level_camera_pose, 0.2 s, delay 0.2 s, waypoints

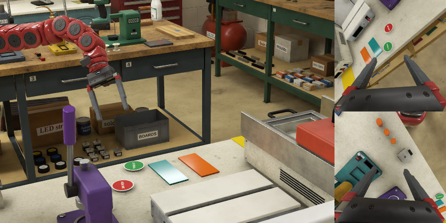R -480 564 1130, 0 100 0, 35 0 94, 80. L -181 586 1510, 29 76 -58, -91 41 8, 80. Camera 1607, -1 36 93, 100 2 0
R380641532500600500535500594080 L455647628529576442409541508080

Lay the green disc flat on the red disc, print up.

L465658611544563436413513453080
